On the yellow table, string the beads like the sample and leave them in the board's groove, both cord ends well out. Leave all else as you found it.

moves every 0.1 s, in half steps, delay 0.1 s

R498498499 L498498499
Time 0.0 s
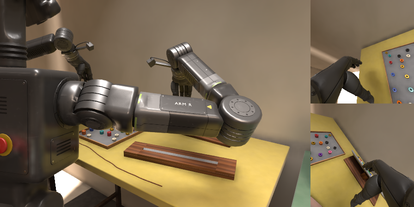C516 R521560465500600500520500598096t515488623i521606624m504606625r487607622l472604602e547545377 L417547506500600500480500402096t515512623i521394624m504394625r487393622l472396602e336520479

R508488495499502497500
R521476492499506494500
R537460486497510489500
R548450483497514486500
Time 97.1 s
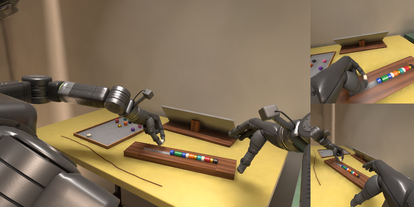C516 R552567382454581536511465593096t515488623i521606624m504606625r487607622l472604602e538573284 L505587436547586479460500408007t515470624i516441625m507456571r490459563l479460557e395540443

L513522472491496485500
L505512489
L505504496
L508504495
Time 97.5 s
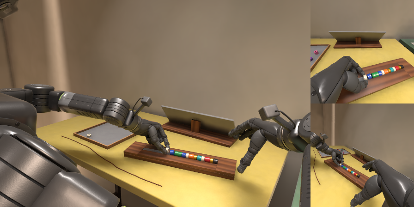C516 R552567382454581536511465593096t515488623i521606624m504606625r487607622l472604602e538573284 L508591431555580476462498408007t515470624i516441625m507456571r490459563l479460557e396548442

L508500495
L504498498
L501498498
hold
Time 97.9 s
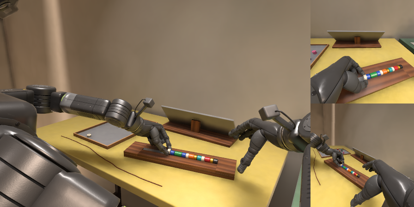C516 R552567382454581536511465593096t515488623i521606624m504606625r487607622l472604602e538573284 L510591430555580476462498407007t515470624i516441625m507456571r490459563l479460557e398548442

hold
hold
L499496502
L498496503
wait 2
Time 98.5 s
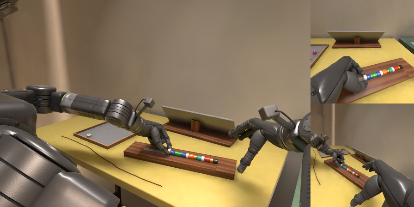C516 R552567382454581536511465593096t515488623i521606624m504606625r487607622l472604602e538573284 L510591430555580476462498408007t515470624i516441625m507456571r490459563l479460557e398548442

hold
L498498499501500503500t501498500i500501500
L500498500503500507500t500499500
L500496500503500507500t500501500i500499500
Lt500502500
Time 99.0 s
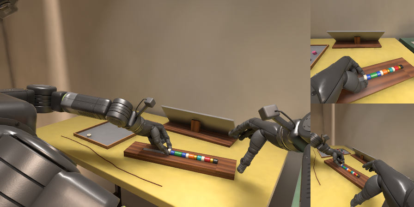C516 R552567382454581536511465593096t515488623i521606624m504606625r487607622l472604602e538573284 L510591431554581476462498408007t515471624i516440626m507456571r490459563l479460557e399548441

Lt500502500i500498500
Lt500503500i500497500
L497488498t500505500i499492500m500500501r500500501l500500501
L496476500500502500500t500507500i499489500m500500502r500500502
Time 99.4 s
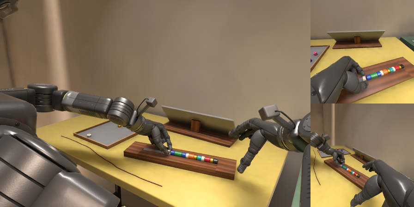C516 R552567382454581536511465593096t515488623i521606624m504606625r487607622l472604602e538573284 L510591431552582477462498407011t515473624i516439625m507456571r490459563l479460557e400547441

L493462507503504502500t500504500l500500502
L487458520508508505500m499500502r500500502e490464508
L477466537518514509500l500501501e479458511
L466480554526522514500
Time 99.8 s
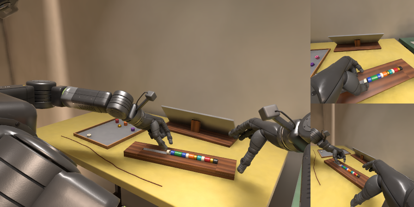C516 R552567382454581536511465593096t515488623i521606624m504606625r487607622l472604602e538573284 L509585432550583478460500409022t515479624i515428625m507456573r490459565l478460559e398543442

L456488569533530519500m500500501
L450492580538534522500
L448496583540534523500e458466507
L449496581540534523500e462466504
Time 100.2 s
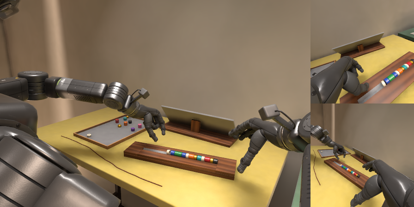C516 R552567382454581536511465593096t515488623i521606624m504606625r487607622l472604602e538573284 L501583446536592488443512419022t515479624i515428626m506456574r490459566l478461559e391536444

L448496583540536523500e463470503
L447496580540536523500e461476502
L446498582543536522500e464478501
L446500582543536522500
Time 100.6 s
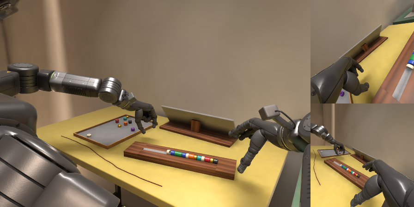C516 R552567382454581536511465593096t515488623i521606624m504606625r487607622l472604602e538573284 L491583462521598507423521440022t515479624i515428626m506456574r490459566l478461559e383530445

L446500582540536523500
L447498580540534523500
L446498579540534523500
L444502578542536524500e478486498
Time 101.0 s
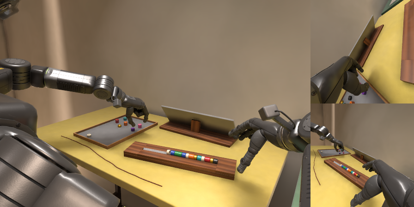C516 R552567382454581536511465593096t515488623i521606624m504606625r487607622l472604602e538573284 L480583480510594531408521467022t515479624i515428626m506456574r490459566l478461559e376527445

L443502583543536522500e481484497
L444506581541536521500
L449516574537532521500
L455526564533528519500
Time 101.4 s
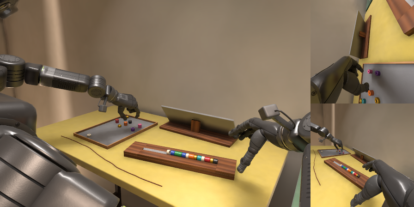C516 R552567382454581536511465593096t515488623i521606624m504606625r487607622l472604602e538573284 L469583497507584554401512495022t515479624i515428626m506456574r490459566l478461559e371524444

L467532545525520513500
L476530530516514508500
L488520511
L495510504503502502500
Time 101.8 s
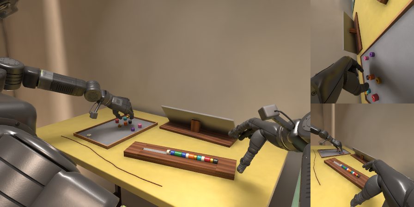C516 R552567382454581536511466593096t515488623i521606624m504606625r487607622l472604602e538573284 L463589507508574567401501511022t515479624i515428626m506456574r490459566l478461559e370527445

hold
hold
L499498497
hold
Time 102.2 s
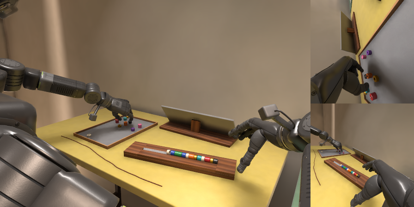C516 R552567382454581536511465593096t515488623i521606624m504606625r487607622l472604602e538573284 L462591508508573568401500512022t515479624i515428626m506456574r490459566l478461559e370528445

hold
L499508497t500495500i500506500
L499518494
L498522496t500495500i500506500
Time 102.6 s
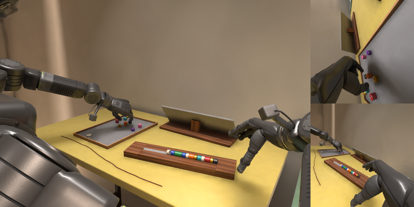C516 R552567382454581536511465593096t515488623i521606624m504606625r487607622l472604602e538573284 L462591508508573568401500512020t515478624i515429626m506456574r490459566l478461559e370528445

L498516499t500496500i500506500
L498508499t500496500i500506500
Lt500496500i500506500
Lt500496500i501506500
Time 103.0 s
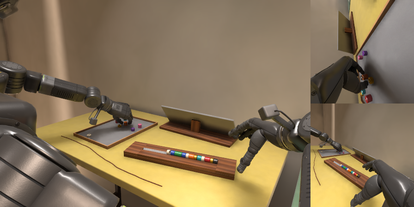C516 R552567382454581536511465593096t515488623i521606624m504606625r487607622l472604602e538573284 L462595508508573568401500512010t515472624i515437626m506456574r490459566l478461559e371530445

Lt500496500i501506500
Lt501497499i501504498m500500499l501500500
L498496499i500503498m500500498r500500498l501500499
L498482499m500500497l501500498
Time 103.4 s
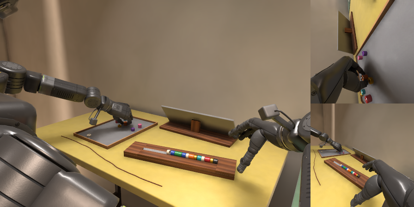C516 R552567382454581536511465593096t515488623i521606624m504606625r487607622l472604602e538573284 L462595508508573568401500512007t515470625i516441626m506456574r490459566l478461559e371530445

L499464497t500497499r500500498
L503446492497496498500e498468496
L507440481490492494500
L518452464480486490500
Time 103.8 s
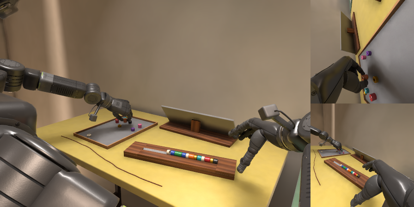C516 R552567382454581536511465593096t515488623i521606624m504606625r487607622l472604602e538573284 L463590507508574567401501511007t515470624i516441625m506456571r490459564l479461557e370527445

L527472449474480486500
L536486435467474481500
L541492427462468478500
L542494422458466476500
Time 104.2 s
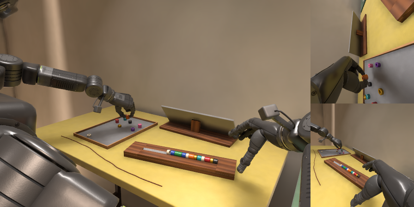C516 R552567382454581536511465593096t515488623i521606624m504606625r487607622l472604602e538573284 L468583498508583555401511498007t515470624i516441625m506456571r490459564l479461557e370524444

L542494422458466476500e513506501
L541494424458466476500e518508502
L541496424458466476500e519512503
L539498423457466475500e519518503
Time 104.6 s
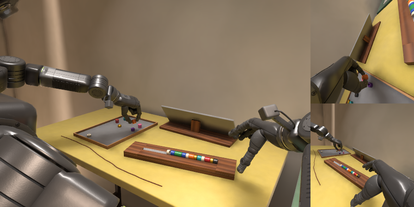C516 R552567382454581536511465593096t515488623i521606624m504606625r487607622l472604602e538573284 L477583482512594532407522470007t515470624i516441625m506456571r490459564l479461557e373525445

L539498423457466475500
L539496423457466475500
L537500422458468476500
L537500422458468476500
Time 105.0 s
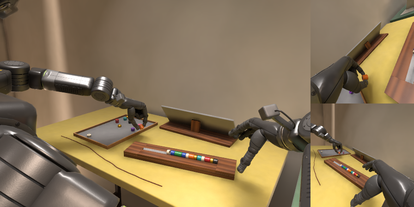C516 R552567382454581536511465593096t515488623i521606624m504606625r487607622l472604602e538573284 L485583466523597508421523443007t515470624i516441625m506456571r490459564l479461557e376529445

L538500420458466476500e531528500
L539502423458466476500e533528500
L539504423458466476500
L538516425460468477500
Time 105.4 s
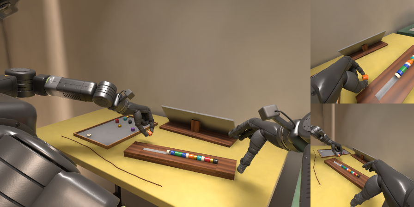C516 R552567382454581536511465593096t515488623i521606624m504606625r487607622l472604602e538573284 L494583450539591488440516421007t515470624i516441625m506456571r490459564l479461557e381535445

L537524429463472479500
L531532444470478484500
L524530458479484489500
L512522477488490493500e519522493
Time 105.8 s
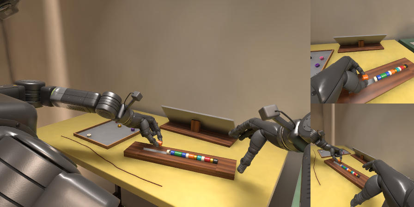C516 R552567382454581536511465593096t515488623i521606624m504606625r487607622l472604602e538573284 L502587435555580476458501409007t515470624i516441625m506456571r490459564l479461557e388546444

L506512490
L505504496
L508504495
L508502495
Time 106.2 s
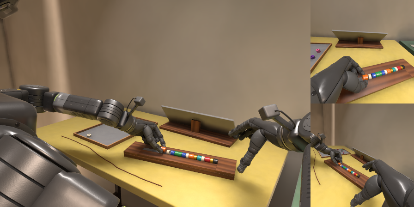C516 R552567382454581536511465593096t515488623i521606624m504606625r487607622l472604602e538573284 L505591432558577474462498408007t515470624i516441625m506456571r490459564l479461557e391549443

hold
L501498498
hold
hold
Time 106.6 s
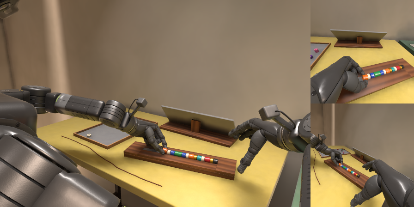C516 R552567382454581536511465593096t515488623i521606624m504606625r487607622l472604602e538573284 L506591432558577474462498408007t515470624i516441625m506456571r490459564l479461557e393549443

hold
L497498501
L498496503
hold
hold
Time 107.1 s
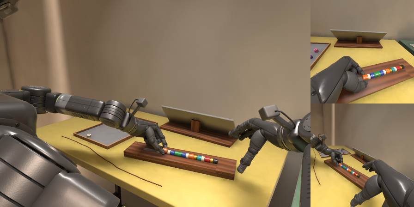C516 R552567382454581536511465593096t515488623i521606624m504606625r487607622l472604602e538573284 L507591432558577474462498408007t515470624i516441625m506456571r490459564l479461557e393549443

hold
L498498499502500504500t501498500i500501500m500500499r500500499
L498498499503500507500t500499500
L498498499503500507500t500501500i500499500m500500501r500500501
Lt500501500m500500501r500500501
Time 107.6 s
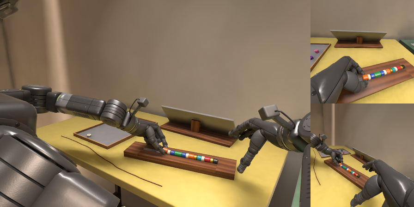C516 R552567382454581536511465593096t515488623i521606624m504606625r487607622l472604602e538573284 L507591432557579475462498408007t515471624i516440626m506456571r490460563l479461557e394548443

Lt500502500i500498500
L498494499t500503500i500497500
L498486499t500506500i499492500
L497474501t500507500i499490500m500501501r500500501l500500501
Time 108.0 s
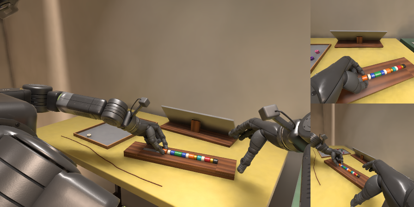C516 R552567382454581536511465593096t515488623i521606624m504606625r487607622l472604602e538573284 L507591432555580476462498408010t515472624i516439625m506456572r490460564l479461557e394548443

L493462507502500504500t500504500i499492500r500500502l500500502
L486456519505502510500m500500502
L474464538509502522500i500498500e497446505
L460478555515502533500m500500501e498442503
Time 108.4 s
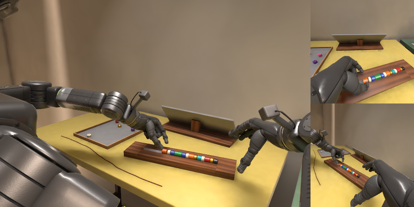C516 R552567382454581536511465593096t515488623i521606624m504606625r487607622l472604602e538573284 L506585434553582477462499408021t515479624i515429625m506457573r490460565l479461559e394544443

L451488571520502543500e502444501
L446494582524502548500e508450498
L444494585525502551500e515456495
L444494585525502551500e519462493
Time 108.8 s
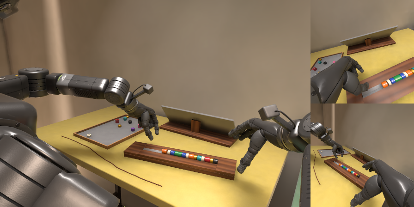C516 R552567382454581536511465593096t515488623i521606624m504606625r487607622l472604602e538573284 L496583447529595487461499408022t515479624i515428625m506456574r490460566l479461559e394533444

L442496584524504553500e520464491
L442498584525504551500
L443500587526504552500
L443500587526502552500
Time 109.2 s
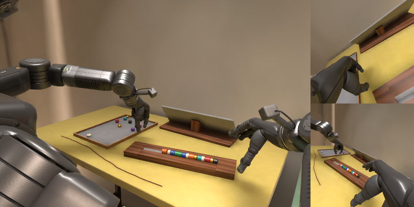C516 R552567382454581536511465593096t515488623i521606624m504606625r487607622l472604602e538573284 L484583465494600503459500409022t515479624i515428625m506456574r490460566l479461559e397526442

L444500585526502552500
L442502584526502552500e534494488
L442506584525504551500e538500488
L442508584525504551500
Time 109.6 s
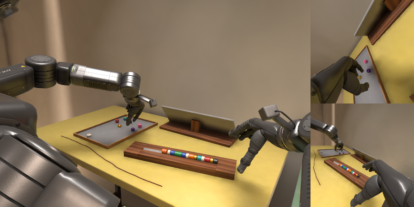C516 R552567382454581536511465593096t515488623i521606624m504606625r487607622l472604602e538573284 L471583483459589520457501410022t515479624i515428625m506456574r490460566l479461559e403524440

L447516577523504545500
L454528566520502539500
L466534547515502528500
L476532530510502518500
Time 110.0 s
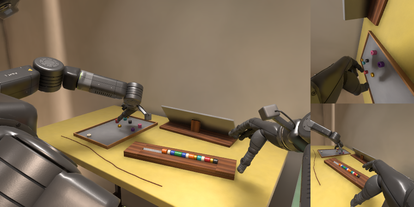C516 R552567382454581536511465593096t515488623i521606624m504606625r487607622l472604602e538573284 L460586499434568533455500411022t515479624i515428625m506456574r490460566l479461559e409527439

L487522513
L495512504501500503500
hold
L498500499500500500500
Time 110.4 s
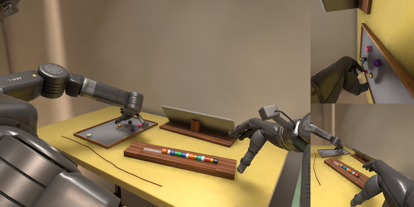C516 R552567382454581536511465593096t515488623i521606624m504606625r487607622l472604602e538573284 L457591503429560536455500411022t515479624i515428625m506456574r490460566l479461559e411532438

hold
hold
hold
L497514498t500494500i500505500
L497528498
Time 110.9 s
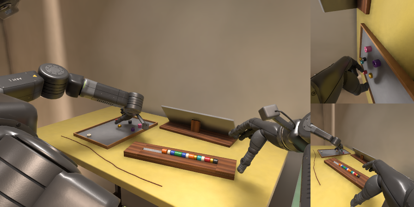C516 R552567382454581536511465593096t515488623i521606624m504606625r487607622l472604602e538573284 L457591503429560536455500411022t515479624i515428625m506456574r490460566l479461559e411532438

L497532498t500495500i500505500
L497520501t500496500i500505500
L497510501t500496500i500505500
Lt500496500i500506500
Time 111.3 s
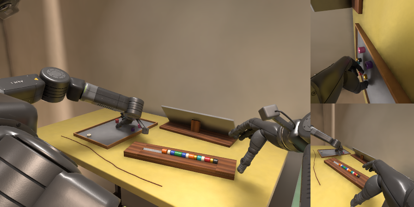C516 R552567382454581536511465593096t515488623i521606624m504606625r487607622l472604602e538573284 L457596503429560536455500411012t515472624i515434626m506457574r490460566l479461559e412535438

Lt501495500i501506500
Lt501495500i501507500
Lt500495500i501508500
L497498498t500497499i501506498
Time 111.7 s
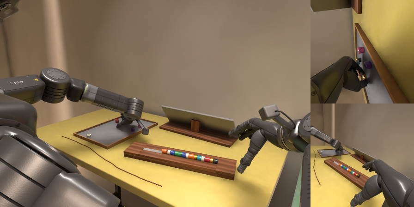C516 R552567382454581536511465593096t515488623i521606624m504606625r487607622l472604602e538573284 L457596503429560536455500411006t515468625i515438627m506457574r490460566l479461559e412536438

L497484498m500500498r500500498l500500499e501486498
L498464496m500500497l500500498e496474500
L504440490499500494500t501496499i500503499r500500498e487460501
L509430478494498487500e483456504
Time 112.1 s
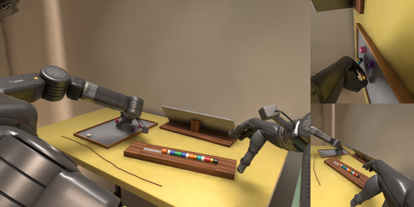C516 R552567382454581536511465593096t515488623i521606624m504606625r487607622l472604602e538573284 L457593503429560536454500411006t514469625i516440626m506456572r490460564l478461558e411533438

L520442461488498474500e477458507
L532466442483498463500
L541484424477498455500
L548488412474496448500
